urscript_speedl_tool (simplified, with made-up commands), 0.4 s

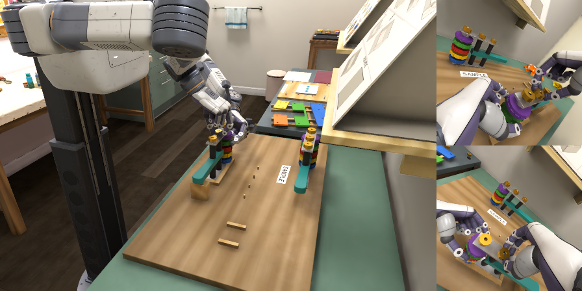R -5 406 868, 0 100 0, 95 0 -31, 11, tips 11 34 123, 23 63 125, 6 57 123, -10 43 57, -22 41 52. L 20 464 924, -54 35 -77, -82 0 57, 33, tips 15 -13 124, 16 -76 125, 6 -45 63, -10 -43 56, -22 -42 51. Base. Camera 567, 0 46 89, 100 1 0

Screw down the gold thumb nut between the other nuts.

right: speedl(in_tool([-0.002, -0.002, -0.001, 0.00, -0.02, 1.03]), a=5)
right: rq_move(254)
right: set_thumb([-0.011, 0.002, 0.002])
right: set_index([0.001, -0.003, -0.001])
right: set_middle([0.000, -0.003, -0.001])
right: set_ring([0.000, 0.000, 0.000])
right: set_little([-0.001, 0.001, -0.003])
left: speedl(in_tool([0.000, 0.000, 0.000, 0.00, 0.00, 0.00]), a=5)
left: rq_move(208)
left: set_thumb([-0.001, -0.003, -0.001])
left: set_index([0.000, 0.002, -0.003])
left: set_middle([0.000, 0.000, 0.000])
left: set_ring([0.000, 0.000, 0.000])
left: set_little([0.000, 0.000, 0.000])
set_base([0.000, 0.000, 0.000])
